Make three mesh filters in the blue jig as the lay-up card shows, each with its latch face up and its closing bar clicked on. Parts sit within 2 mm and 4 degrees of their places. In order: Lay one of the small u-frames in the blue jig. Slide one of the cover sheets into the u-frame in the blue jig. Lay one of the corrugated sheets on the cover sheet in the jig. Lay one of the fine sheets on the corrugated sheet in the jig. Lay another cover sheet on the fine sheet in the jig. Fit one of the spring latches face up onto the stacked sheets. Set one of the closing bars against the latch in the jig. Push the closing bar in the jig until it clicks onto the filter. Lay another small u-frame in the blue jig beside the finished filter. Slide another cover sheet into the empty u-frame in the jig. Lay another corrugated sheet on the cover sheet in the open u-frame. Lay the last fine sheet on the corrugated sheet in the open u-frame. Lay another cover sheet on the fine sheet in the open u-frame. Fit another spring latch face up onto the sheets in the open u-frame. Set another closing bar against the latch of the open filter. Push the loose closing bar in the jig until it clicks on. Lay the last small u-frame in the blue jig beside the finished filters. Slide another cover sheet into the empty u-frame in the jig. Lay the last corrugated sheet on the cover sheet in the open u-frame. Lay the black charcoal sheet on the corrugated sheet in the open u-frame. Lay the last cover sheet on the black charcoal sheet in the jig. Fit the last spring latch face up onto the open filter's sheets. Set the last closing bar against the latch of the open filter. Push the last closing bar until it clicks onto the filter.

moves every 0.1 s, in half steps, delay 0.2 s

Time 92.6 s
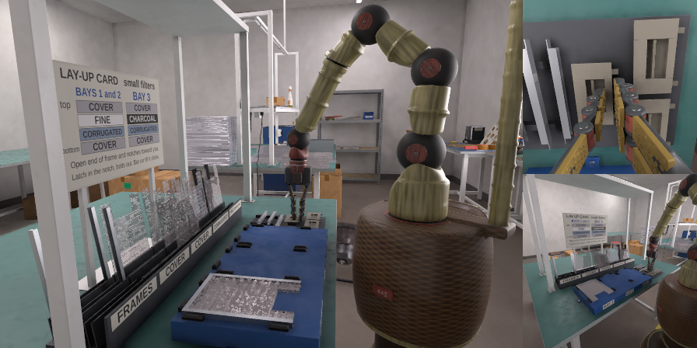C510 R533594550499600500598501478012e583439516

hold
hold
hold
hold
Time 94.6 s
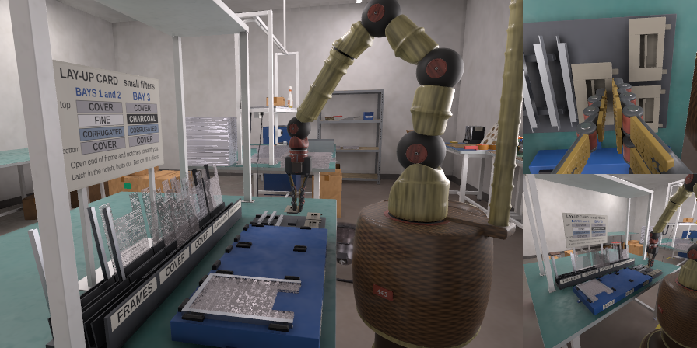C510 R531580544500600501598501478007e591432508

R462496371
R467500368496498501500
R473498369
R479498366
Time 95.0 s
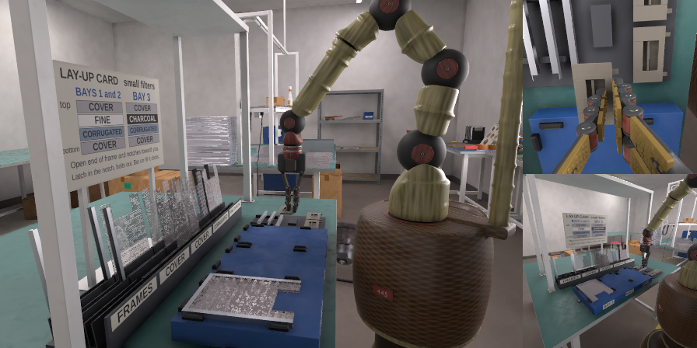C510 R524579522501600502598500478007e590432500

R486498364496498501500
R496498364
R504498363496498499500
R512498364496496499500
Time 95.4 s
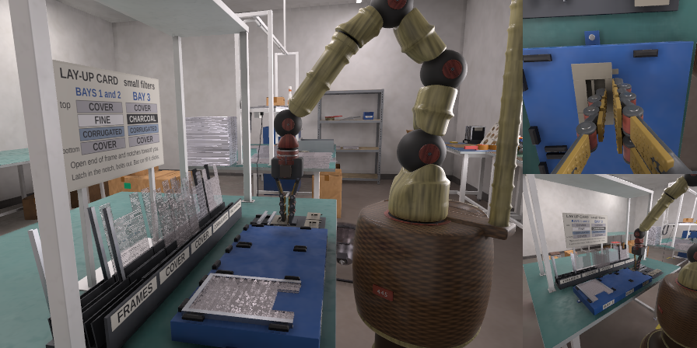C510 R519579494500600502598501479007e589432493

R518498365496496499500
R520498363496496499500
R522498364496496499500
R522498366496496499500
